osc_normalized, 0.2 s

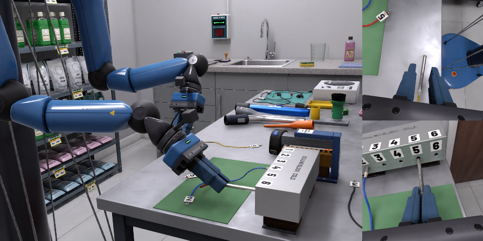R 622 -115 53, 81 -5 -59, -6 -100 -1, 7. L 408 160 64, -4 -54 -84, -98 17 -6, 26. Base. Camera 855 -806 382, -40 88 -25, 91 41 -4

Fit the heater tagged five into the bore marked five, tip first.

[0.021, 0.000, 0.003, 0.000, 0.000, 0.000, 1.00, 0.000, 0.000, 0.000, 0.000, 0.000, 0.000, 0.46, 0.000, 0.000, 0.000]
